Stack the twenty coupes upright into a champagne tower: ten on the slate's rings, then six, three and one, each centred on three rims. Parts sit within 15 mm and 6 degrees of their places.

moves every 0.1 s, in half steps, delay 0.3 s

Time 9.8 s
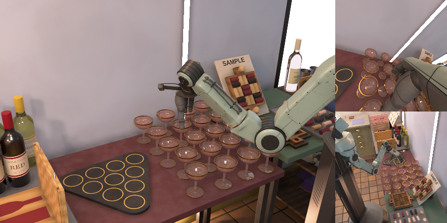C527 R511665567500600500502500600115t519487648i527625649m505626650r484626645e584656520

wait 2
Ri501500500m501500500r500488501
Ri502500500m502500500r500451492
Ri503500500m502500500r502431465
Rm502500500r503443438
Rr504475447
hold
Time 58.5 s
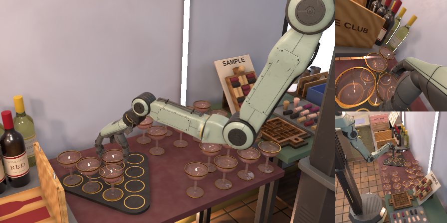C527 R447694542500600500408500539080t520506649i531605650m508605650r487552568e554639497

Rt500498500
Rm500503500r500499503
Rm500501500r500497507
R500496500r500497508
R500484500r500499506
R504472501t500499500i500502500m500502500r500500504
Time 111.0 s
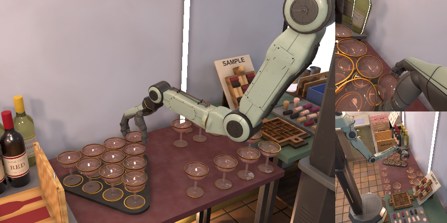C527 R465693578500600500427500568087t520503649i531608650m508608650r487551568e556638506

R518466513t500496500i500505500m500505500
R540466528i500504500r500500502
R562474543t500497500
R577484556
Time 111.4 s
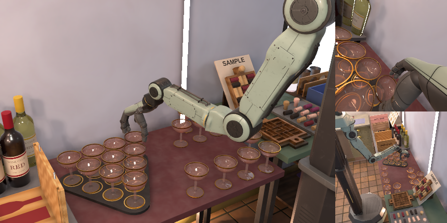C527 R465689578500600500427500568088t519503649i531610650m508609650r487549578e556638506

R580494558
R580500558
R582502558
R582502558
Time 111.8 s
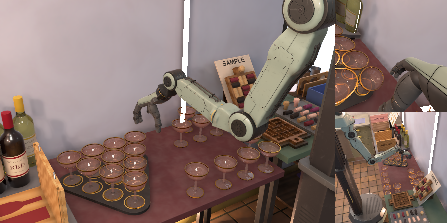C527 R480684589500600500427500568095t519499649i531613650m508613650r487549579e561639508

R581506556500500500500
R579508556
R570510549
R555512540
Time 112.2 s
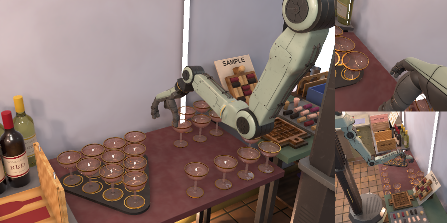C527 R498685602500600500426500568095t519499649i531613650m508613650r487549579e567639511

R536514528
R522512515
R509508505
hold
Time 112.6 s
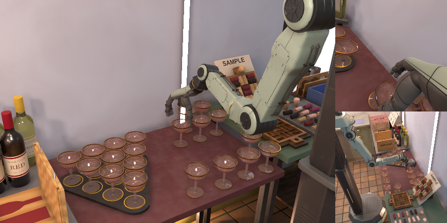C527 R512687612499600500426500568095t519499649i531613650m508613650r487549579e571638516

hold
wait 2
R498500498
hold
hold
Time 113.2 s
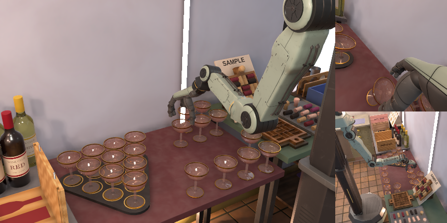C527 R514689613500600500426500568095t519499649i531613650m508613650r487549579e571638516

hold
R500514500
R498530500t500501500i500499500m500499500
R498532500t500504501i500497501m500498500
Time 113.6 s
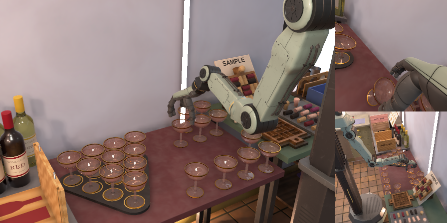C527 R514689613500600500426500568095t519499649i531613650m508613650r487549579e571638516

R500528500t500501500i500498500m500499500
R502518500t500504500i500496500m500496500
R502508500t500506500i500493500m500493500
Rt500509500i500495500m500490500
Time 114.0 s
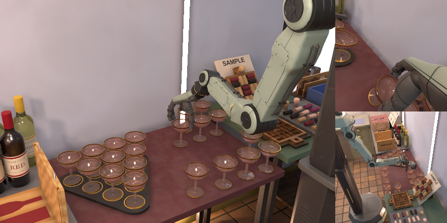C527 R513694613500600500426500568091t519501649i531611650m508612650r487549579e571638516

R500502500t500499500i500496500m500495500
Rt500499500i500499500m500499500
Rt500506500i500498500m500498499r500500499
Rt501513500i500496500m500496499r500500496
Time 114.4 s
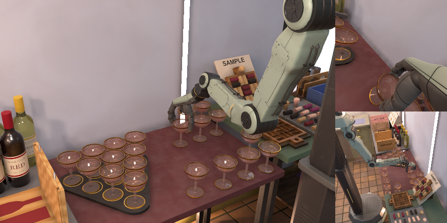C527 R514696613500600500427500568081t519505649i531605650m508605650r487549579e571638516

Rt501514500i500495500m500495499
R500496500t500513500i499493500m500493500r500500496
R500484500i499492500m500492500r500500497
R498466500r500500497
R495444495t500513500m500492499r500501497
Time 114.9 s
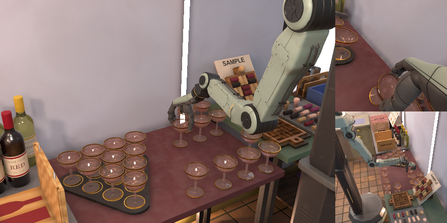C527 R514696613500600500426500568078t520508649i531604650m508605650r487549576e571638516

R489426490
R475418480r500501497
R456416469
R442426457m500493499r500501497
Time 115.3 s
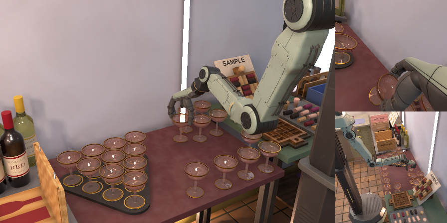C527 R513687612500600500427500568078t519507649i531604650m508604650r487549572e571638516

R433438450
R427450443
R424458440
R422466440
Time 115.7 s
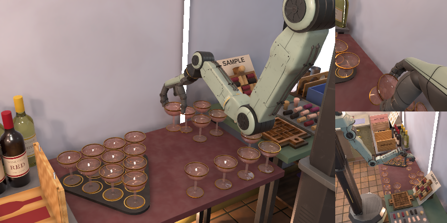C527 R503670604500600500427500568078t519507649i531604650m508604650r487550568e568638515

R420474438
R420480438
R418482438
R418484438
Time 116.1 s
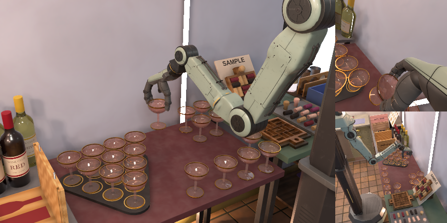C527 R486662591500600500427500568078t519507649i531604650m508604650r487551568e562637512

R418488436
R418490438
R416490435
R418492436
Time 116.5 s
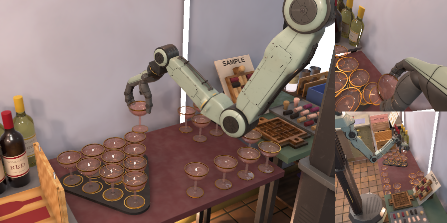C527 R468658577500600500427500568078t519507649i531604650m508604650r487551568e554636509

R418490436
R418492438
R416494435
R418498438
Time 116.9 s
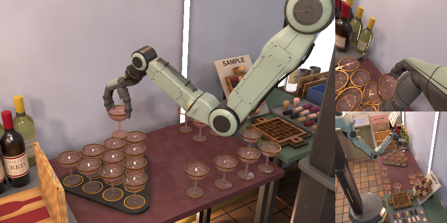C527 R449657562500600500427500568078t519507649i531604650m508604650r487551568e544633506

R422502438
R431510446
R444514457
R466516473
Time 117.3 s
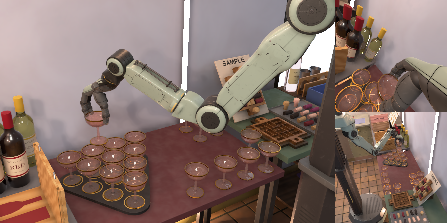C527 R431656548500600500427500568078t519507649i531604650m508604650r487551568e533628503

R482516485
R495512493
hold
hold
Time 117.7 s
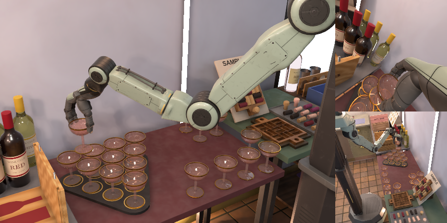C527 R420660540500600500427500568078t519507649i531604650m508604650r487551568e525624499

hold
hold
hold
hold
hold
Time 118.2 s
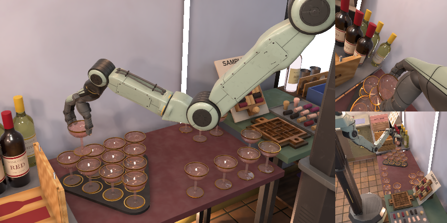C527 R419661539500600500426500568078t519507649i531604650m508604650r487551568e525624499

hold
R502512500
R502524500
R502524500
R500514500
R500510500
R500506500t501510500i500495500m500495499r500501500
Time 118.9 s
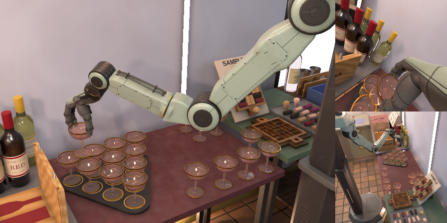C527 R420664539500600500426500568078t519507649i531604650m508604650r487551568e526624499

Rt500503500i500498500m500498500
Rt500499500i500501500m500501500r500499500
Rr500499500
Ri500501500m500501500
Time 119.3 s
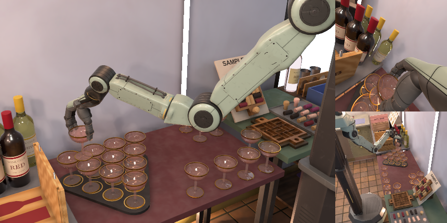C527 R420666539500600500426500568078t519507649i531604650m508604650r487551568e527625499

Rt500499500i500501500m500501500
Rt500498500i500503500m500503500
Rt500498500
R500498500r500500501
R502484502t501500500i500501500m500501500r500499506
R505470505500502500500t500499500i500502500m500502500r500499506
R523472524500506500500t500496500i500505500m500505500r500499507
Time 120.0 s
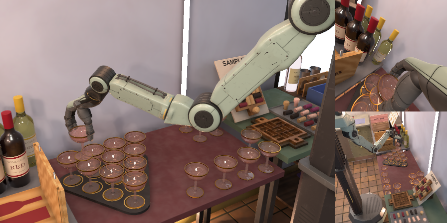C527 R420666539500600500426500568086t519503649i531608650m508608650r487550568e527625499

R546480547500510498500r500499506
R563494566498514498500r500499505
R570504575498516500500
R572512575500516500500
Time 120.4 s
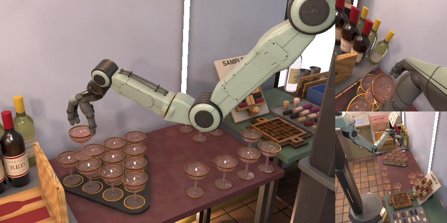C527 R423661543500600500429500570092t519501649i531611650m508612650r487549576e527625500

R572516575502514498500
R572516575500514498500
R572516575500516500500
R572520575500516500500
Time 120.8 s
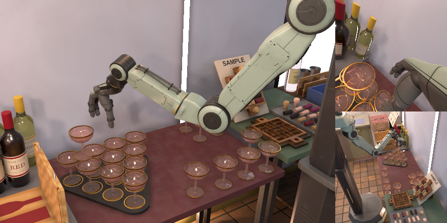C527 R439662559500600500437500578095t519499649i531613650m508613650r487548579e535629504

R574520577502514498500
R574520575502514498500
R572520573500516500500
R570520575500516500500
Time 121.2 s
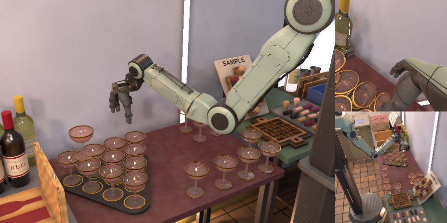C527 R455666576500600499447500585095t519499649i531613650m508613650r487548579e543632508

R572522575500516498500
R572522575502516498500
R572520575502514500500
R572520573500514500500
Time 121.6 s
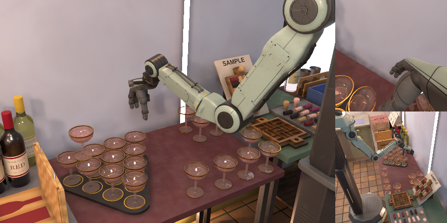C527 R471671593500600499457501590095t519499649i531613650m508613650r487548579e550634512

R572518575502516500500
R572520575502516498500
R570520575500516498500
R570520575500514500500
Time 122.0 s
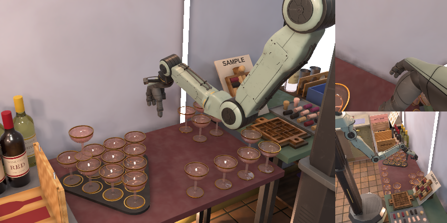C527 R487675610500600499468501595095t519499649i531613650m508613650r487548579e555634517

R570522575502514500500
R572524575502516500500
R571524571502516500500
R562522563502516498500
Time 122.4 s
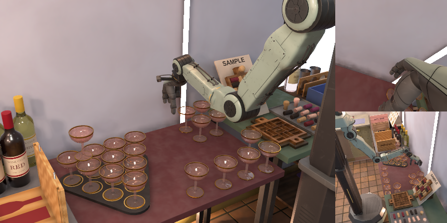C527 R503680627500600499479501598095t519499649i531613650m508613650r487548579e558631525

R549522552502514498500
R533520537502510500500
R519516521502506500500
R509508509
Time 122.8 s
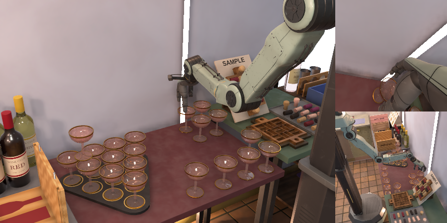C527 R517686642500600499491501600095t519499649i531613650m508613650r487548579e561627534

hold
hold
hold
R500500500
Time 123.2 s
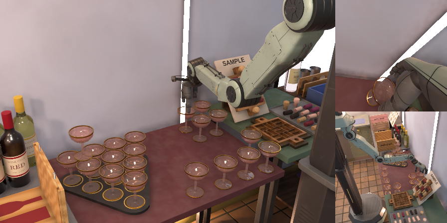C527 R521689646500600500494500600095t519499649i531613650m508613650r487548579e561625538

hold
R500508500
R500522500
R500530498t500501500m500499500
R500530498t500506500i500497500m500497500r500500499
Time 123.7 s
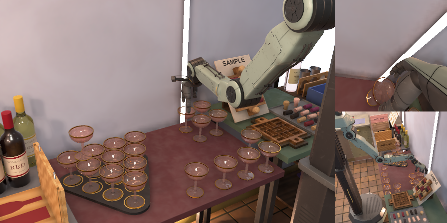C527 R521689646500600500494500600095t519499649i531613650m508613650r487548579e561625538

R498524500t500503500r500500501
R498512502t500505500i500495500m500494500r500500501
R500504500t500504500i500493500m500492500
Rt500504500i500495500m500495500
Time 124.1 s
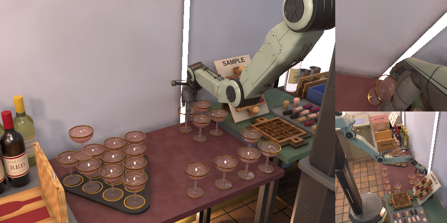C527 R521694646500600500494500600092t519501649i531612650m508612650r487548579e561625538

Rt500504500i500495500m500499500
Rt500503500i500499500m500499500
Rt500508500i499497500m500496500r500500497
Rt501513500i499495500m500493499r500500496
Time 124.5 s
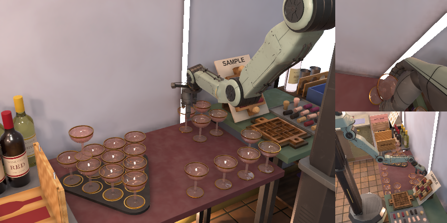C527 R521696646500600500494500600081t519505649i531605650m508605650r487548580e561624538

R500500500i499494500
R500492500t500514500i500492500m500492499r500500496
R500474500500500498500
R497452495r500500497
R492432487500498500500r500501497
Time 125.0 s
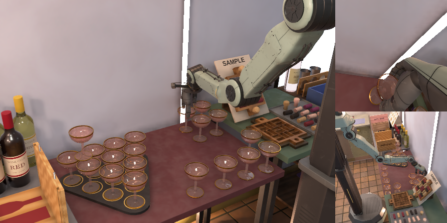C527 R521696646500600500494500600078t520507649i531605650m508604650r487548576e561624538

R480422471
R467420451498498500500t501514500i499493500r500501497
R455428435498496500500
R448442424r500501497
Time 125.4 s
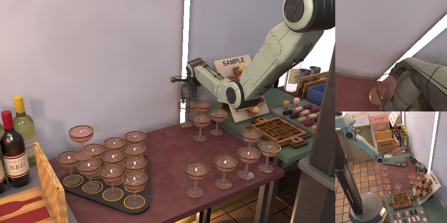C527 R520687645500600501494499600078t519507649i531604650m508604650r487549572e561626536

R443456417498498500500
R442464415498496500500
R440472412r500501499
R438476410498498500500
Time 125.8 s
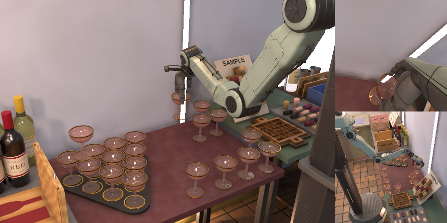C527 R511671632500600501492499600078t519507649i531604650m508604650r487550569e560630528

R438480410498496500500
R438484410
R437488408498498500500
R437488408498496500500
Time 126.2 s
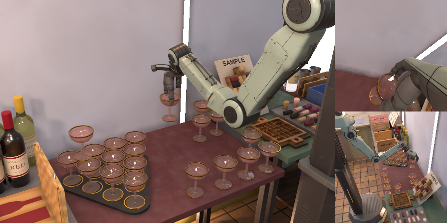C527 R498664613500600501490499599078t519507649i531604650m508604650r487551567e556634518

R439488408
R438488410498498500500
R438488410498496500500
R436488410
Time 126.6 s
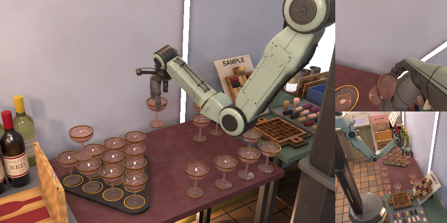C527 R485661592500600501488499599078t519507649i531604650m508604650r487551567e553636510

R436488410498498500500
R438490410498496500500
R440492410
R440492410500498500500
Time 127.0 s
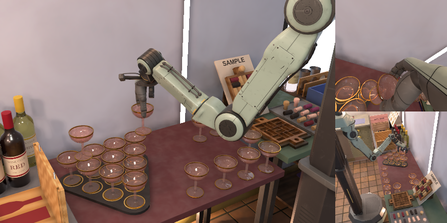C527 R471658572500600500486500599078t519507649i531604650m508604650r487551567e548636503

R438494410500496500500
R438498410
R443502417
R450510426498496502500
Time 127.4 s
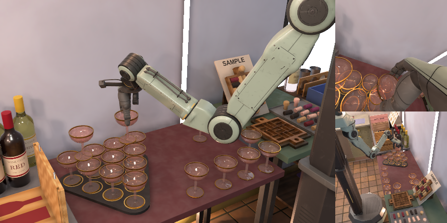C527 R458656552501600501484499599078t519507649i531604650m508604650r487551567e541634497

R463516446
R478520469
R492516487
R499506496
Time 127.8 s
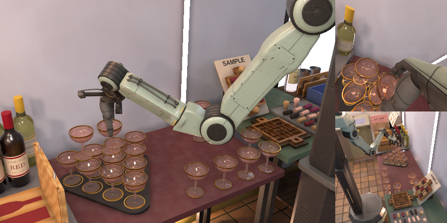C527 R445657533501600500481500598078t519507649i531604650m508604650r487551567e534631491

R500500500
hold
hold
R498512500
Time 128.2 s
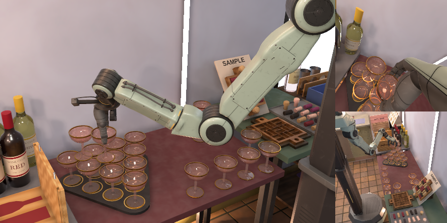C527 R442661529500600500481500598078t519507649i531604650m508604650r487551567e533630489

R496524501
R496524501
R495518503
R498512502
R500506500t501511500i499495500m500494500
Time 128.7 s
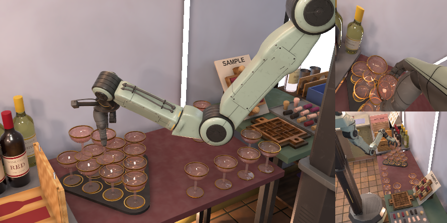C527 R441663529500600500481500598078t519507649i531604650m508604650r487551567e533631489

Rt500504500i500498500m500498500
Rt500499500i500501500m500501500
hold
Ri500501500m500501500
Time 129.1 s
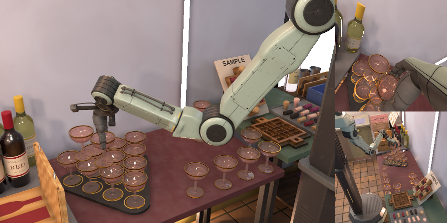C527 R441666529500600500481500598078t519507649i531604650m508604650r487551567e533631489

Rt500499500i500501500m500501500
Rt500497500i500503500m500503500
Rt500497500i500504500m500503500
Rt500498500m500503500r500499503
Rr500498506
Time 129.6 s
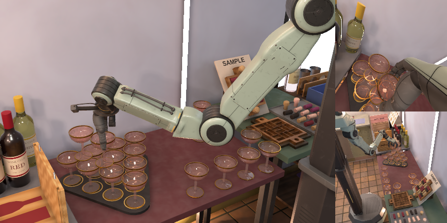C527 R441666529500600500481500598083t519505648i531606650m508606650r487551567e533631489

R500496500r500499506
R500484500t500501500r500499507
R503470505t500499500i500501500m500502500r500499506
R517462523t500497500i500504500m500504500r500499505
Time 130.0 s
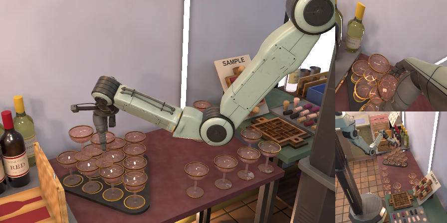C527 R441666529500600500481500598088t519502649i531609650m508609650r487550571e534631489

R532462543
R549474566
R559490579
R563502584500502498500
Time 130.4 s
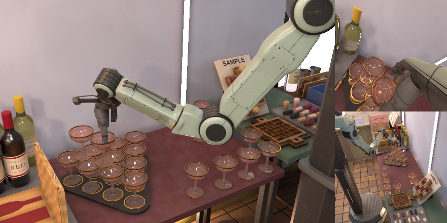C527 R443660533500600500481500598093t519500648i531612650m508612650r487548579e533630490

R563510582
R561514582
R563516582502502500500
R563516584
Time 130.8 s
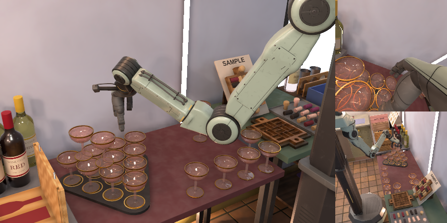C527 R456658550500600499481501598095t519499648i531613650m508613650r487548579e540633496

R565518584
R563520582500502500500
R563520582
R563520582
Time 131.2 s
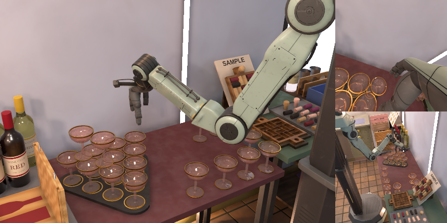C527 R470662569500600500482500598095t519499648i531613650m508613650r487548579e549636501

R561520582502502500500
R561520582
R563520582
R563520582502502500500
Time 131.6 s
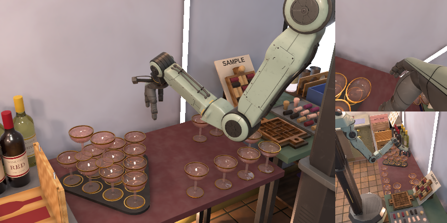C527 R484666587500600499483501598095t519499648i531613650m508613650r487548579e555637506

R561520582
R561520582
R563520582502502498500
R563520582
